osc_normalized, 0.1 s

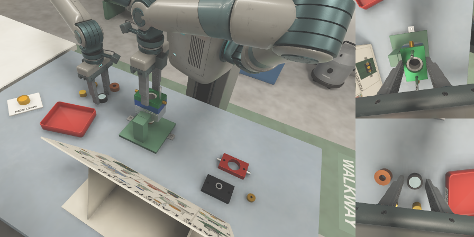R 460 -143 871, 0 0 -100, 96 29 0, 56. L 420 95 1009, -1 0 -100, -96 -29 1, 55. Camera 791 497 1495, -54 -41 -73, -68 73 9

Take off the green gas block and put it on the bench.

[0.006, 0.001, 0.056, 0.000, 0.000, 0.000, 0.13, -0.001, 0.004, 0.062, 0.013, 0.004, 0.000, 0.29]
